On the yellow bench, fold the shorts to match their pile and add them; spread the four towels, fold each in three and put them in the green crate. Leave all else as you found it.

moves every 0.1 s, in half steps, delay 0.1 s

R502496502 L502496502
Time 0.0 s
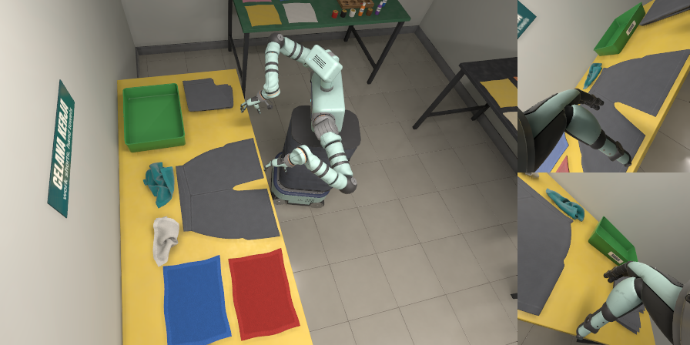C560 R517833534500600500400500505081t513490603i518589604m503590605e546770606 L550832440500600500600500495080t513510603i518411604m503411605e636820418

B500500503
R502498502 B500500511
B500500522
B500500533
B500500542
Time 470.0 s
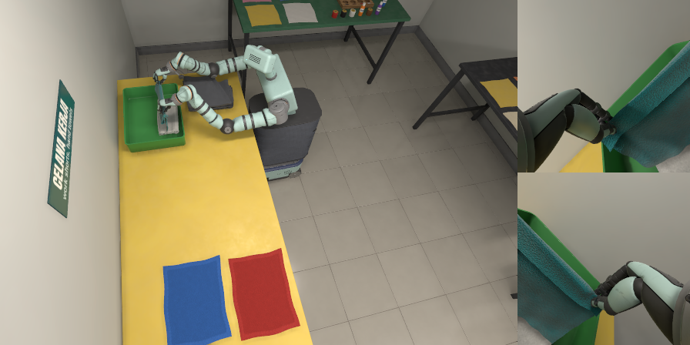C560 R381837581466594491410465476003t513528604i518542605m503544607e456851632 L395837527467594491591534524001t514472604i519458606m503459606e486851521

R481498497499502504500 L481498495499500506500
R473498494499502506500 L473500494499500506500
R471500495497500509500 L470498493497500509500
R471500497497500509500 L470498493497500509500
R471498495497500509500 L471498495497500509500
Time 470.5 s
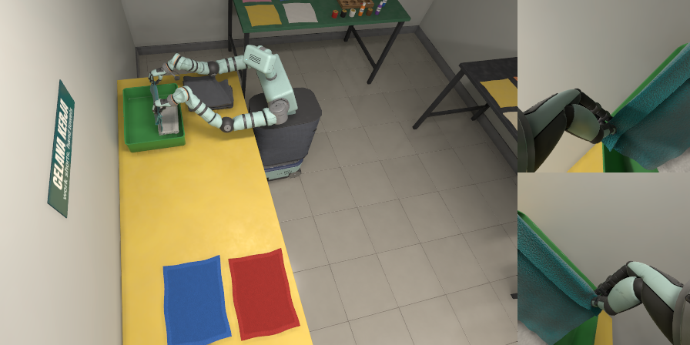C560 R374837579461592490411460477002t513528604i518542606m503544607e455848632 L388837525462592490589540523001t514472604i519457606m503459606e485848521

R471498495498500511500 L471498495498500511500
R473500496498500511500 L471500495498500511500
R473500496498500511500 L471500495498502511500
R471500497496500513500 L471500495496502513500
R473502496496502513500 L475502494496500513500
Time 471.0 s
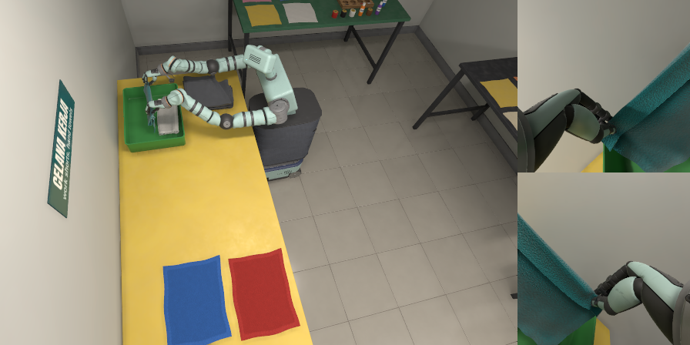C560 R365838577453588488415452478002t513528604i518542606m503545607e455844631 L378838523454588488585548522001t513472604i519457606m503459606e485843523

R481506497498502511500i495469480 L483508497498500511500
R492512499497500509500 L491514497499502508500
R498522500498500502500 L496522499
R500528502502500498500 L500528500500500498500
R507528503503500493500 L509526503501500492500
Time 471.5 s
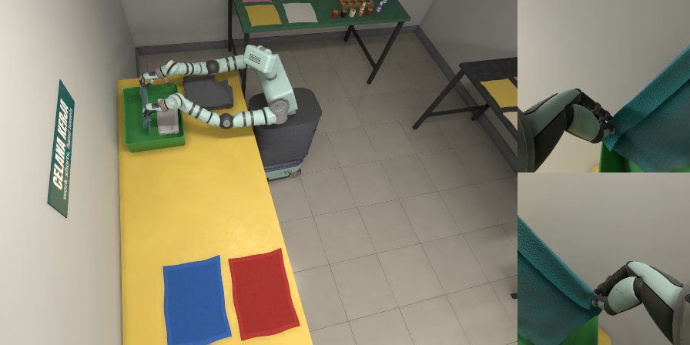C560 R360842576449585487418447480002t513528604i518542606m503545607e455845631 L373843522449585487582553521001t513471604i519457606m503459607e484843523

R513524504502500489500 L515522504502500488500
R523516506502500488500 L523516504504500487500
R532510509502500488500 L532512507504500489500
R534508508504500487500 L536508508502500489500
R536506508504500487500 L536506508502500488500
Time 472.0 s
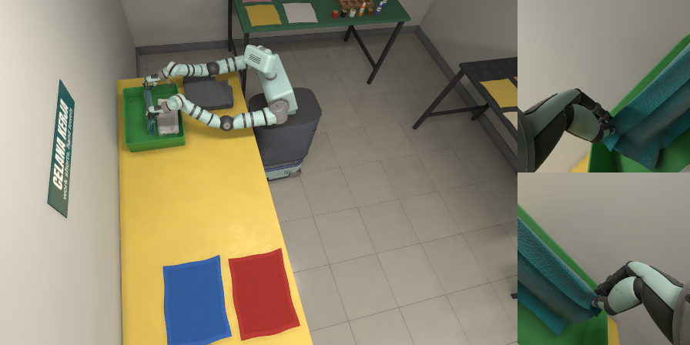C560 R365848578458590489413456478002t513528604i518542605m503544607e456849631 L378849524458590489587543522001t513472604i519458606m503459606e485847523

R536506508504500487500 L536506508504500485500
R534506510504500485500 L536506508504500485500
R532506511504500485500 L534506508504500485500i494531479
R532504509504500485500 L532506509504500485500
R528504508502500488500 L528502508502500488500
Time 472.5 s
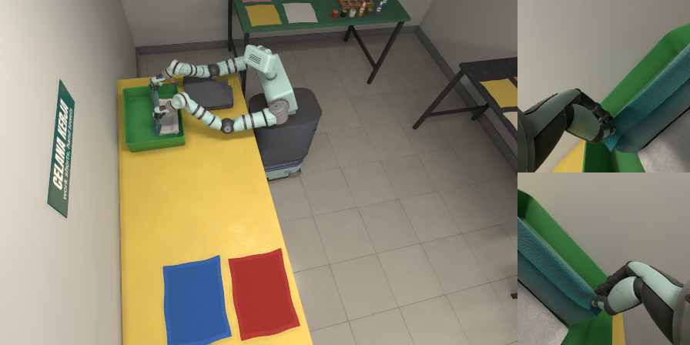C560 R374851580470595493408469477002t513528604i518542605m503544607e456854632 L387851526470595493592531523001t513472604i519458606m503459606e486852522

R519500505503500491500 L521500505501500492500
R511498502 L512498502501500496500
Rt506544472
R504498501 Lt506457473
hold
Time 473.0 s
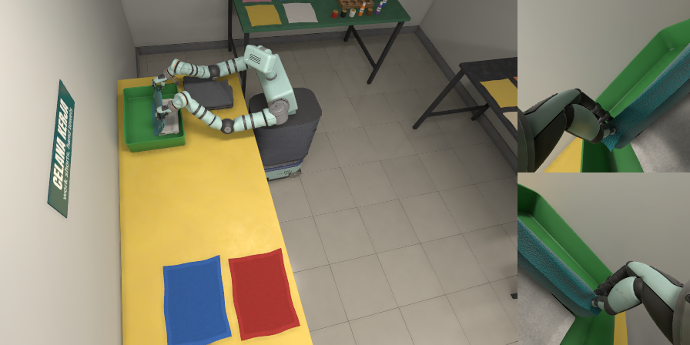C560 R377852581475597494406474477002t513528605i518542605m503544606e457855632 L391852527475597494594526524001t513472604i519458605m503460606e486854523

hold
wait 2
Re491484518
Re486472535
Re485464541
Re486460539
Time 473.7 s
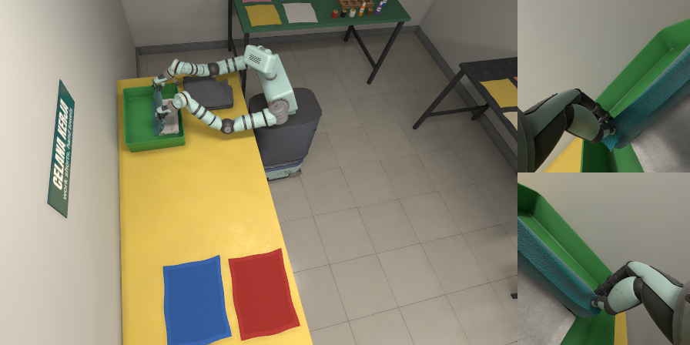C560 R377852581475597495406474477002t513528605i518542605m503544606e455852636 L390852527475597494594526524001t513472604i519458606m503460606e486854523

Re488456535
Re491452532
Re494450527
Re497454519
hold
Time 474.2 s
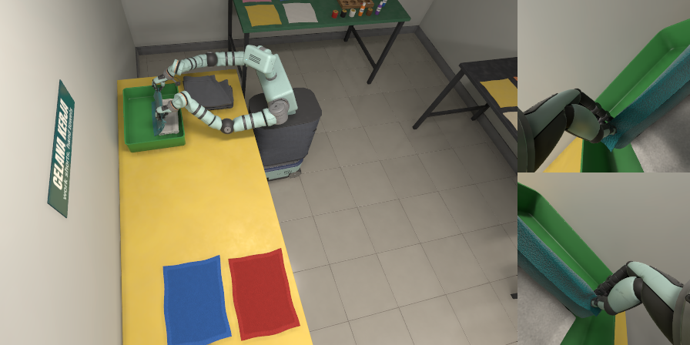C560 R377852581474597495406474477002t513528605i518542605m503544606e452840646 L390852527475597494594526524001t513472604i519458606m503460606e486854523

hold
hold
hold
R509496503500500498500 L509496503500500498500
R515494506499500496500 L515496504501500496500
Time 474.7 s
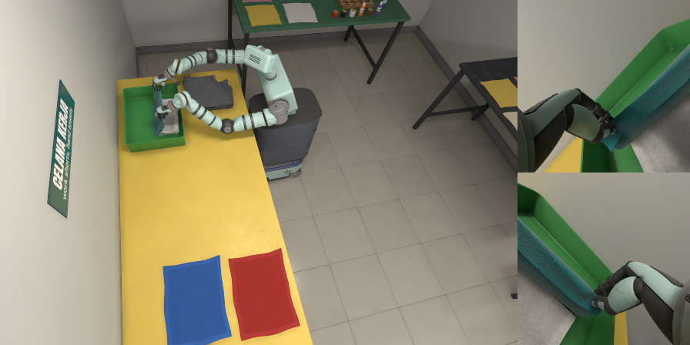C560 R377852581475597494406474477002t513528605i518542605m503544606e452837648 L391852527475597494594525524001t513472604i519458606m503460606e486854523

R519494507501500494500 L519496505501500494500
R523494506503500491500 L523494506501500492500
R526496508502500489500 L525496506503500491500m502517489
R526496508501500492500 L523496506503500491500e500496498
R521494507501500494500 L519496505501500492500
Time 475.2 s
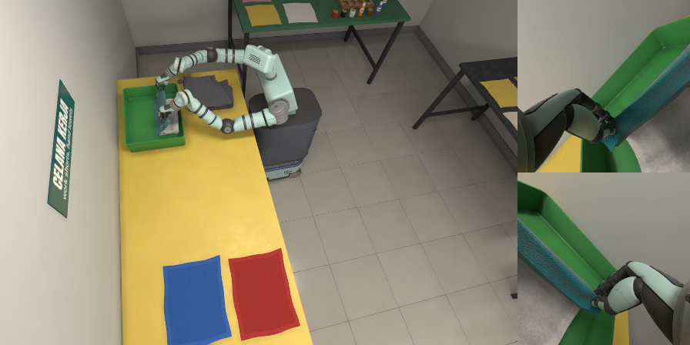C560 R383852583482598495405481476002t513528605i518541605m503544606e452837650 L396852529482598495595519524001t513472604i519458605m503460606e486855524

R517494505501500494500 L515496504501500494500m502517489
L511496502
hold
hold
hold
hold
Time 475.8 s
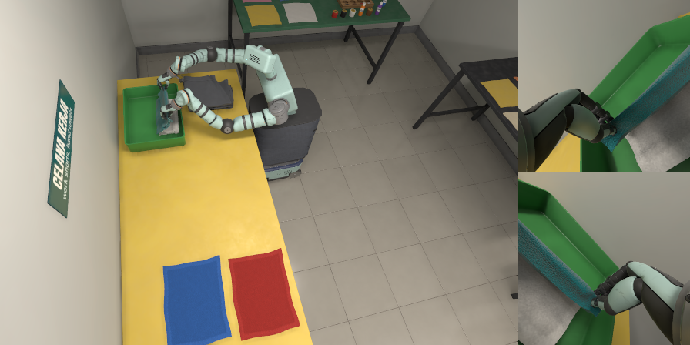C560 R385851583485599496404484476002t513528605i518541605m503544606e452837651 L398852529485599496596516524001t513472604i519458605m503460606e486855523

R500500500 L500500498
R496502499 L493502497
R489506496 L489504496
R487508496 L485508496
R487510496 L485510496
R487512496502500500500 L487510494
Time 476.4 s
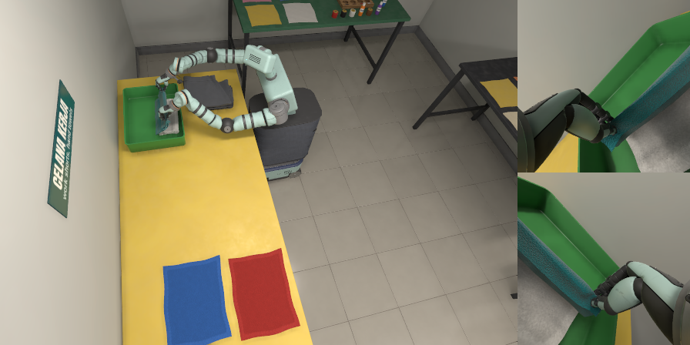C560 R382853583485599496404484476002t513528605i518541605m503544606e452837649 L395854528485599496596515524001t513472604i519458605m503460606e486853524

R489514496 L489514496
R493516497 L493516497500502500500
R498518498500500498500 L498518498502502498500
R502518502501500494500 L502520500501500496500
R505520503503500491500 L504520501501500494500
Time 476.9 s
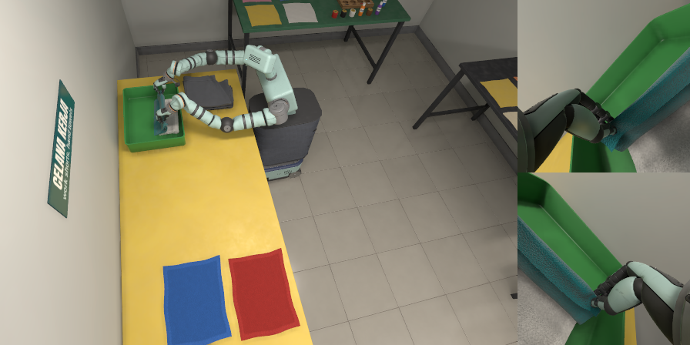C560 R379859581486599497404486476002t513527605i518541605m503544606e452839646 L391859527486599497596514524001t513472604i519458605m503460606e485852524

R509520503503500491500 L509518503503500491500
R511518502501500492500 L512518502503500491500
R513516504501500494500 L514516502503500491500
R513512504501500496500e500500498 L512512502501500494500
R511506502501500496500 L511506502
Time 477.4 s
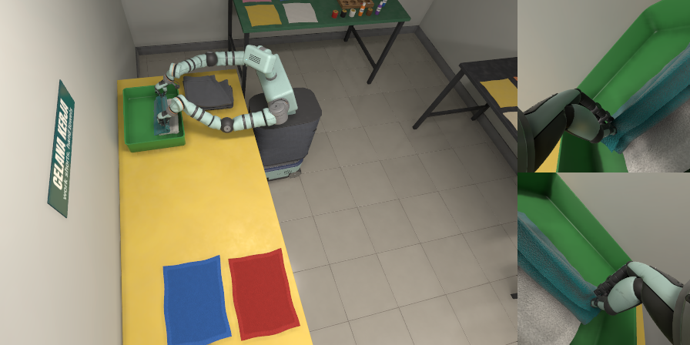C560 R381865582493600498403493476002t513527605i518541605m503543606e452841645 L393865528493600499597507524001t513473604i519458605m503460606e485854525

L509500503500500498500
hold
R504496501
hold
hold
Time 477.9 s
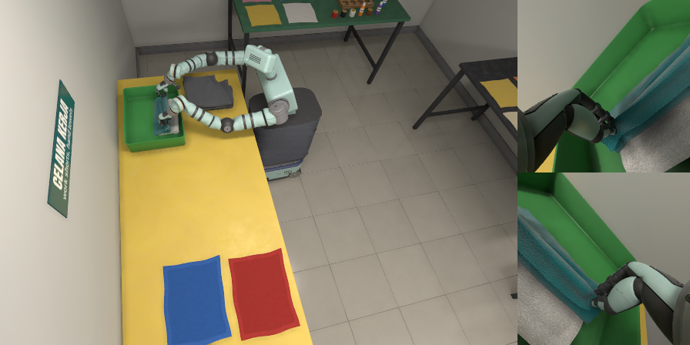C560 R382866582495600499403495476002t513527605i518541605m503543606e452841646 L394866528495600498597505524000t513473604i519459605m503460606e486854525

hold
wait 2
R504488501 L504488499500502502500
R504478501498500502500 L506478499501502504500
R504468501499500506500 L506468499499502504500
R504462501499502508500 L504462499499502506500
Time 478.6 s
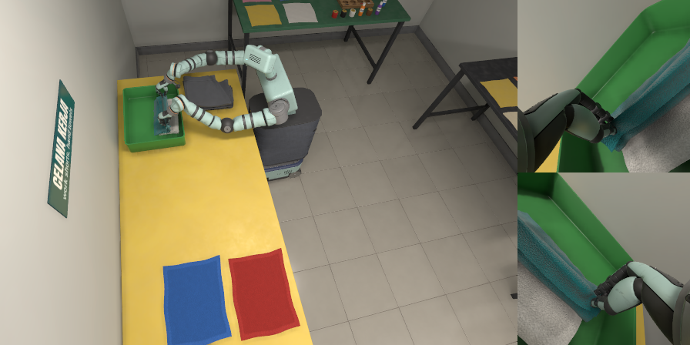C560 R382863582494600498403494476002t513527605i518541605m503543606e452840646 L394863528493600499597507523001t513473604i519459605m503460606e486854524

R502458502499502506500 L504458499499502508500
R502458500497502507500 L504458499497500509500
R502458500497500509500 L502458500497500509500
R500460502498500511500 L502460498497502509500
R498460500498500512500 L498460498498502512500
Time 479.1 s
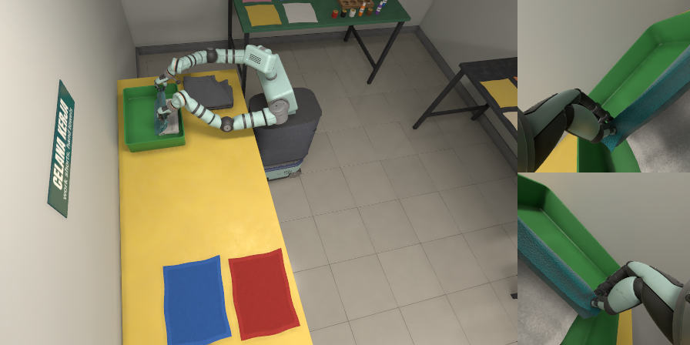C560 R381853582486599497404486477002t513527605i518541605m503543606e452836647 L393853528486599497596515522000t513472604i519458605m503460606e485851524

R493460497496500515500 L493460497498500514500
R489462496496500515500 L489462496496500515500
R487464496498500514500 L487464494496500513500
R485466496498500512500 L487466494496500513500
R483466497496500513500 L485468496498500512500
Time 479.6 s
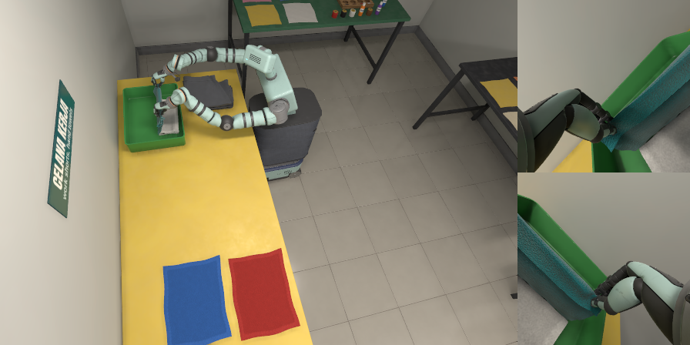C560 R377843581474596494406473477002t513528605i518542605m503544607e452833646 L389843526473596494594527521000t513472604i519458605m503460606e485847523

R488472498498500511500 L487472496498500511500
R492480499499500506500 L493478497499500508500
R498488500499500504500m502481488
hold
L504496499
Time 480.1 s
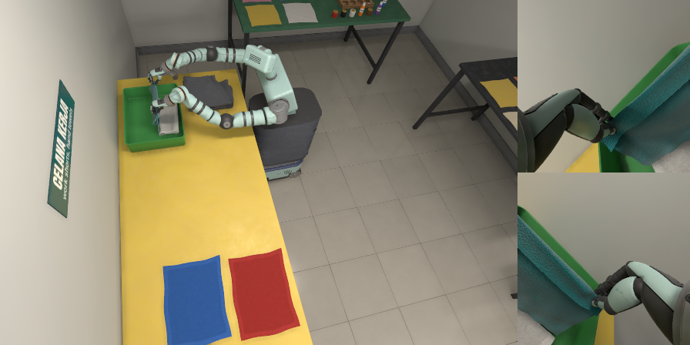C560 R374838580467594492408467478002t513528605i518542605m503544607e453831644 L386838526467594493592534521000t513472604i519458605m503460606e484843523

L504496499498500500500
hold
R502498502 L504498501
R502502500 L502502500
R500506500 L500506500
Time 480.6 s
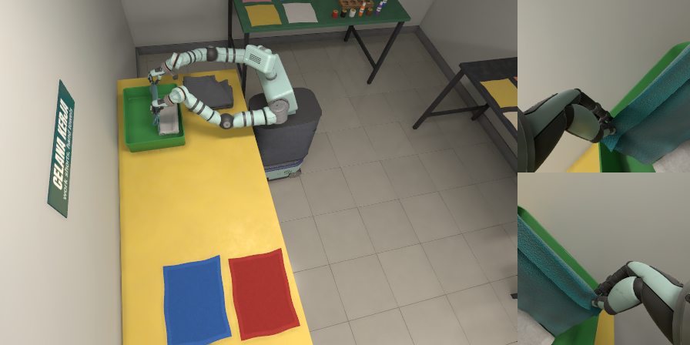C560 R374838580467594492408466478002t513528605i518542605m503544607e453831644 L386838526467594493592534521000t513472604i519458605m503460606e484843523

R500512500498502502500 L500514500
R504518501 L504518501
R509520503502500498500 L509518503500500498500
R512516502503500493500 L512516502501500494500
R515516504501500492500 L515516504501500494500
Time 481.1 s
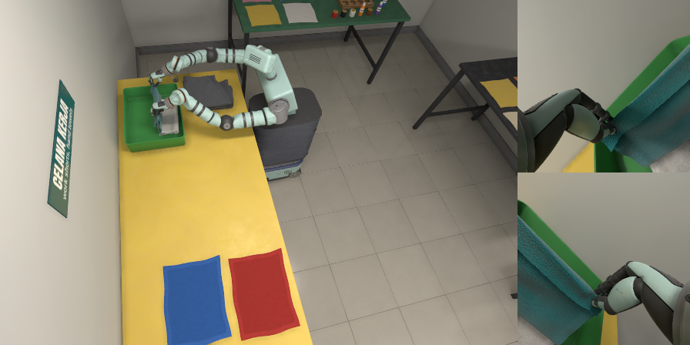C560 R374843580468595493408467479002t513528605i518542605m503544607e452833645 L386843526468595492592533521000t513472604i519458605m503460606e485846523

R515516504501500494500 L515516504501500494500
R511518504501500496500 L511518502501500494500
R504518501501500496500 L506520501501500496500
R502520502 L504520499
R502520500500500498500 L502520500500500498500
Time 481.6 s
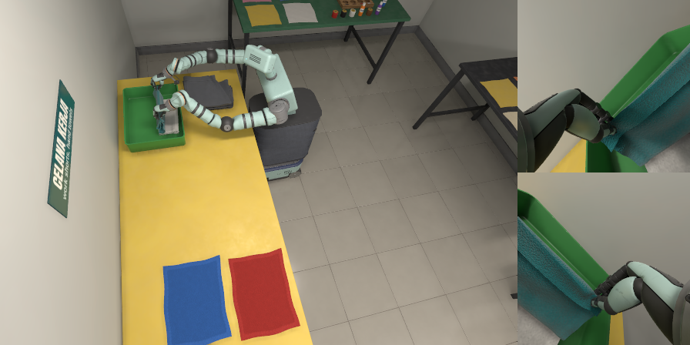C560 R376849581473596494406473478002t513528605i518542605m503544607e452836646 L388849526473596494594528522000t513472604i519458605m503460606e485850523

R500520500500500498500 L502520500
R500520500 L502520500500500498500
R500520500 L500520498
R500518500e499506496 L500518498
R500514500 L500514500
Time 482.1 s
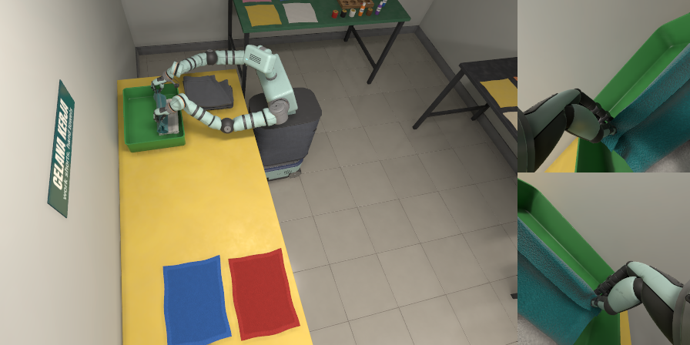C560 R375856580474596494406474478002t513528605i518542605m503544607e452839646 L387856526475597494594526521000t513472604i519458605m503460606e486853523

R500508502 L500508500
R502504502 L502502500
hold
hold
hold
R506498501500500498500 L508498501500500498500
